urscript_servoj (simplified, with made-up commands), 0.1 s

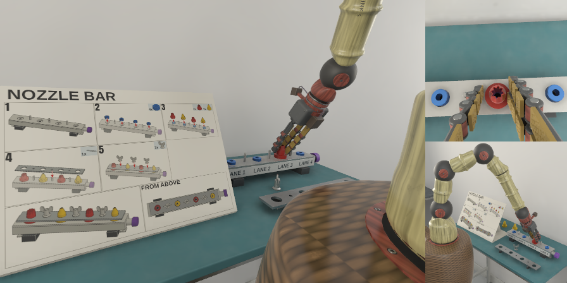R joints 34 9 47 96 90 20 57, 577 -248 100, 54 5 -84, 9 -100 0, 39. Torso joints 281. Base. Camera 0 247 289, 89 -37 -25, -37 -93 6
servoj([0.5848, 0.1618, 0.8207, 1.6834, 1.5652, 0.3470, 0.9869])
rq_move(180)
set_torso([0.281])
set_base([0.000, 0.000, 0.0000])

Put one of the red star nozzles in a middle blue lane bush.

servoj([0.5784, 0.1636, 0.7250, 1.7475, 1.4774, 0.3518, 1.0742])
set_base([0.000, 0.000, 0.0001])
